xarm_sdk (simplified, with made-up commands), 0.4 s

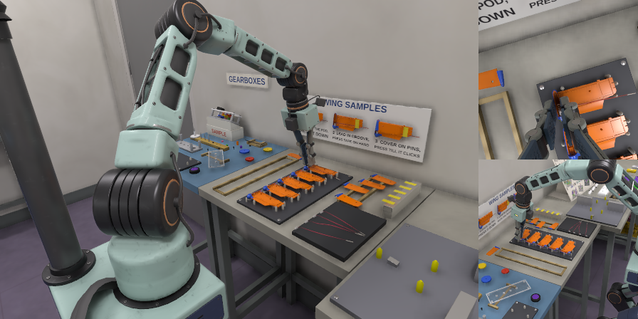R 630 122 38, 22 -5 -97, -4 -100 5, 10. Base. Camera -116 -423 423, 59 71 -38, 75 -66 -7
arm.set_servo_cartesian([630.1, 121.8, 38.1, 177.3, -13.0, -1.9])
arm.set_gripper_position(62)
base.move(0.0, 0.0, 0.0)

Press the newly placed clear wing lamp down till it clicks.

arm.set_servo_cartesian([631.0, 120.0, 37.2, 179.6, -9.5, -2.8])
arm.set_gripper_position(0)
base.move(-0.2, 0.2, 0.0)
